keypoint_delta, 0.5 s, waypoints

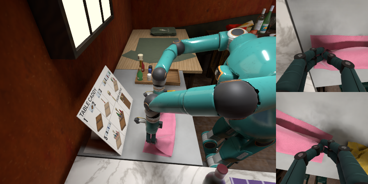R 92 652 679, 1 100 0, -20 0 98, 0, tips 0 -3 146, 12 4 146, -12 4 148. L 44 648 467, 1 100 0, 31 -1 95, 0, tips 0 10 144, 12 -3 146, -12 -2 146. Base. Camera 711, -2 61 79, 100 4 0

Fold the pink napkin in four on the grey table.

R485536517498501500498501500t500516491i500489495m500486493 L486538516499501501499501501t500488494i500510495m500509496
